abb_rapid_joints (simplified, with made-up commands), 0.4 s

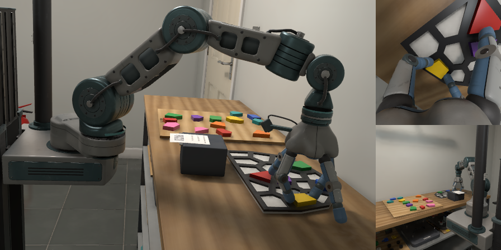R joints 61 -35 40 68 1 72 -38, 571 -356 30, 0 0 -100, 98 20 0, 41, tips 0 -28 158, 113 0 147, 0 32 157, -113 0 147. Torso joints 518. Base. Camera 187 -1038 359, 17 95 -26, 98 -15 9
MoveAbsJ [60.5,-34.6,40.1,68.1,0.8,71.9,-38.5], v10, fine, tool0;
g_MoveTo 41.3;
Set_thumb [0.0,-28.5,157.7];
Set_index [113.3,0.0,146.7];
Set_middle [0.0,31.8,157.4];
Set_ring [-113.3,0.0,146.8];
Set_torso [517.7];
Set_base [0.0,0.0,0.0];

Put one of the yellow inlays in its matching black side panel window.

MoveAbsJ [60.6,-34.6,40.1,68.2,0.6,71.8,-38.4], v10, fine, tool0;
g_MoveTo 48.4;
Set_thumb [0.0,-32.5,157.7];
Set_index [114.1,0.0,145.9];
Set_middle [0.0,34.4,157.4];
Set_ring [-114.0,0.0,146.2];
Set_base [0.1,0.0,0.0];
